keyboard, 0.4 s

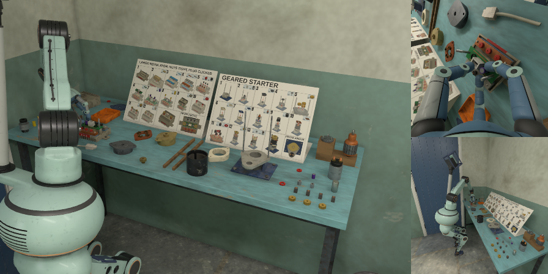R -511 707 1614, 63 70 -34, -62 72 31, 23, tips 0 -19 146, 17 10 146, -17 10 146. Base. Camera 783, 1 44 90, 100 -1 0

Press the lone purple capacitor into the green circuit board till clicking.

> a1 r17 i14 q1 j26 x8 thumb 0 4 0 index -3 -2 0 middle 5 -2 0
